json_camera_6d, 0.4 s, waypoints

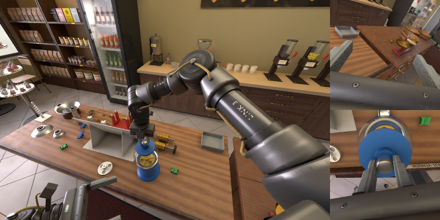R -105 167 667, 0 79 61, 99 9 -11, 29. L -145 250 368, 92 -14 37, 40 39 -83, 110. Base. Camera 817, 0 -79 -61
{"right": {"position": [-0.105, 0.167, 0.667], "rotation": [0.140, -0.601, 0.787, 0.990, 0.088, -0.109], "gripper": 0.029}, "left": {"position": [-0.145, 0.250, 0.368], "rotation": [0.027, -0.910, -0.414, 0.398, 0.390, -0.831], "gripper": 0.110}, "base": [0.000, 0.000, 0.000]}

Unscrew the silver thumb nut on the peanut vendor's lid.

{"right": {"position": [-0.105, 0.167, 0.668], "rotation": [-0.694, -0.437, 0.573, 0.720, -0.419, 0.553], "gripper": 0.012}, "left": {"position": [-0.145, 0.250, 0.368], "rotation": [0.028, -0.910, -0.413, 0.398, 0.389, -0.831], "gripper": 0.110}, "base": [0.000, 0.000, 0.000]}
